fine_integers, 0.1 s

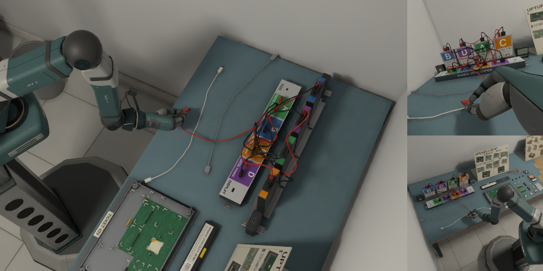R 524 -222 62, 83 15 -53, 23 -97 9, 0, tips 15 37 123, 16 55 125, 6 44 66. Base. Camera 218 -951 1431, 21 40 -89, 81 -58 -7
52405,-22239,6242,-26865,-3844,-15058,0,1542,3660,12337,1624,5506,12478,605,4370,6595,0,0,0

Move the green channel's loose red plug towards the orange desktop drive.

51977,-23498,6540,-28185,-5323,-13344,0,1557,3872,12287,1624,5214,12381,601,4422,6557,3,0,1
